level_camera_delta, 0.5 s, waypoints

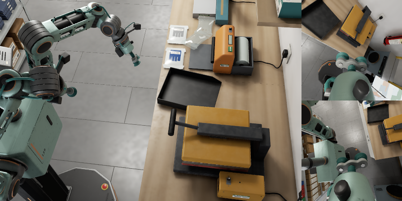R -322 788 617, -4 87 50, 99 11 -12, 40. L -120 1009 936, 48 83 -27, 10 -36 -93, 40. Camera 1518, -5 81 58, 100 6 0

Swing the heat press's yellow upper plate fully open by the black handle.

R500500501 L502604423469441505500
